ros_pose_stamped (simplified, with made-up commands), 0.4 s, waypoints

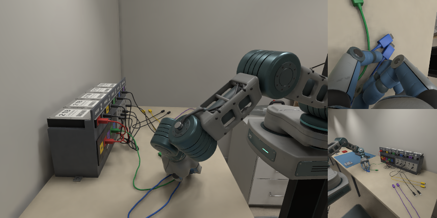R 443 85 17, -29 -58 -76, -89 45 0, 7, tips 0 -13 157, -23 0 95, 0 13 157, 16 0 125. Base. Camera 574 665 434, -9 -94 -33, -100 8 3
pose: {position: {x: 0.4435, y: 0.0847, z: 0.0167}, orientation: {x: 0.491, y: -0.800, z: 0.179, w: 0.294}}
gripper: {position: 0.0073}
thumb: {thumb_x: 0.0000, thumb_y: -0.0132, thumb_z: 0.1569}
index: {index_x: -0.0227, index_y: 0.0000, index_z: 0.0953}
middle: {middle_x: 0.0000, middle_y: 0.0131, middle_z: 0.1570}
ring: {ring_x: 0.0163, ring_y: 0.0000, ring_z: 0.1249}
base: {forward: 0.0000, left: 0.0000, turn_left: 0.000}

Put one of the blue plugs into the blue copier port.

pose: {position: {x: 0.4438, y: 0.0843, z: 0.0138}, orientation: {x: 0.493, y: -0.799, z: 0.179, w: 0.294}}
gripper: {position: 0.0000}
thumb: {thumb_x: 0.0000, thumb_y: 0.0149, thumb_z: 0.1421}
index: {index_x: -0.0236, index_y: 0.0000, index_z: 0.0980}
middle: {middle_x: 0.0000, middle_y: -0.0088, middle_z: 0.1432}
ring: {ring_x: 0.0201, ring_y: 0.0000, ring_z: 0.1202}
base: {forward: -0.0001, left: 0.0000, turn_left: 0.000}
